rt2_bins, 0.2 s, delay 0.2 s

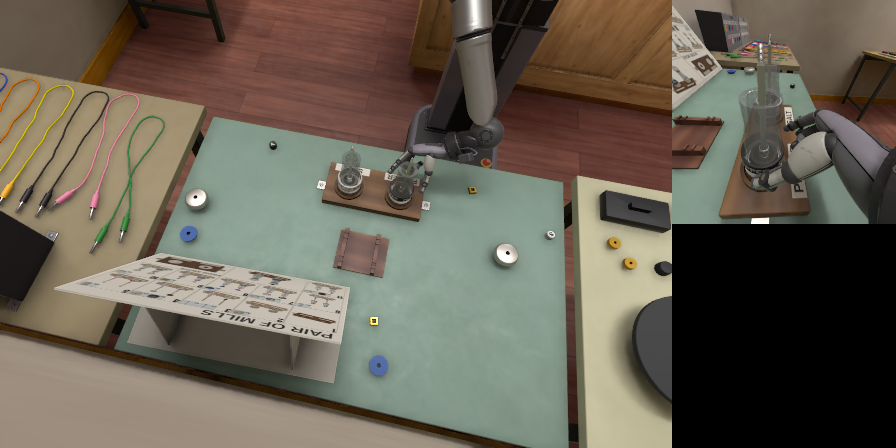R 632 -237 77, 62 -28 -73, -41 -91 0, 51, tips 13 -4 105, 13 83 106, 5 37 62, -8 34 55. Base. Camera 1145 -309 897, -40 -7 -91, -22 98 2

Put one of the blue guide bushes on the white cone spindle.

0 120 130 159 128 143 146 93 128 128 128 128 128 128 128 128 128 128 128 128 128 128 128
